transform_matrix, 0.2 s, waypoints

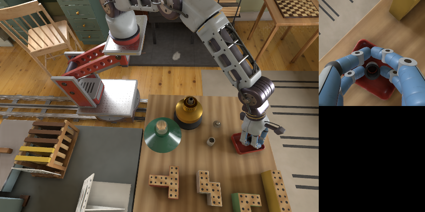R 889 -582 53, 31 -30 -90, -69 -72 0, 0, tips 18 -7 146, 18 6 146, -18 20 146, -18 -19 146. Base. Camera 567 -815 702, -9 51 -86, 100 7 -6
matrix: 0.655 -0.691 0.305 0.889 -0.624 -0.723 -0.297 -0.582 0.426 0.004 -0.905 0.053; gripper: 0.000; thumb: 0.018 -0.007 0.146; index: 0.018 0.006 0.146; middle: -0.018 0.020 0.146; ring: -0.018 -0.019 0.146
base: 0.000 0.000 0.000

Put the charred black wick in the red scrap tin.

matrix: 0.656 -0.691 0.305 0.889 -0.624 -0.723 -0.297 -0.582 0.426 0.004 -0.905 0.053; gripper: 0.015; thumb: 0.018 -0.020 0.147; index: 0.018 0.019 0.147; middle: -0.018 0.023 0.146; ring: -0.018 -0.023 0.146
